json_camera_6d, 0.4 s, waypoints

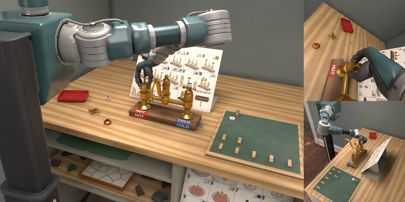R -33 -73 1276, -1 90 44, -75 -30 59, 30, tips 16 24 124, 24 68 126, 6 69 125, -10 43 56, -22 42 51. Base. Camera 1512, 2 -89 -45
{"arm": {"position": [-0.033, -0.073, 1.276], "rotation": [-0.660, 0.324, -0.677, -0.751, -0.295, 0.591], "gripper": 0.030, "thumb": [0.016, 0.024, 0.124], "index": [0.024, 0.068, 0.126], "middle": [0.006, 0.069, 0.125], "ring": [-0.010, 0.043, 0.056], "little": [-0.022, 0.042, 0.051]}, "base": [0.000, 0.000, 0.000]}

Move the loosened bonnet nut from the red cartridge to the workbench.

{"arm": {"position": [-0.032, -0.075, 1.276], "rotation": [-0.273, 0.420, -0.866, -0.962, -0.135, 0.238], "gripper": 0.015, "thumb": [0.016, 0.040, 0.120], "index": [0.022, 0.057, 0.123], "middle": [0.006, 0.062, 0.123], "ring": [-0.010, 0.043, 0.056], "little": [-0.021, 0.042, 0.051]}, "base": [0.000, 0.000, 0.000]}
